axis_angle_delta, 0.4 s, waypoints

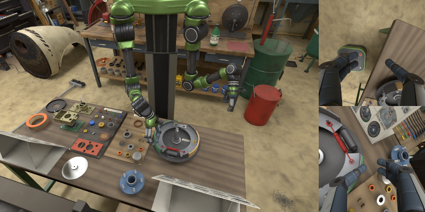R 593 -6 132, 58 14 -80, 69 -60 40, 23, tips 0 -20 146, 12 20 147, -12 20 146. L 306 454 168, 1 -1 -100, 100 0 1, 61, tips 0 40 145, 12 -39 147, -12 -39 147. Base. Camera 1226 71 998, -73 -5 -68, -6 100 -1

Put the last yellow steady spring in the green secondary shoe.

right position: -6.6 -5.1 -1.1; rotation: 0.19 0.62 -0.76 33.9; gripper: 2.3; thumb: 0.0 0.0 0.0; index: 0.0 0.0 0.0; middle: 0.0 0.0 0.0
left position: 0.0 0.0 0.0; gripper: 6.2; thumb: 0.0 0.0 0.0; index: 0.0 0.0 0.0; middle: 0.0 -0.1 0.0
base: 0.0 0.0 0.0
